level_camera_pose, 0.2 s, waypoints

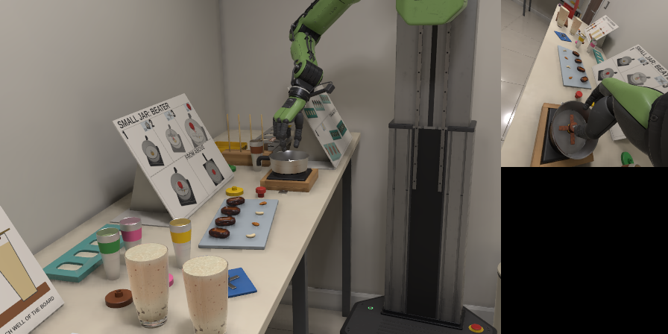R 98 390 1532, -1 100 -1, -70 -2 -71, 23, tips 15 21 124, 15 73 126, 6 44 74, -10 40 66. Base. Camera 510, -1 28 96, 100 5 0
R525598633499600499430498429023t500500500i500500500m500500500r500500500 B500500500

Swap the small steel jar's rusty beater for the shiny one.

R524601635500600500428500431023r500500499
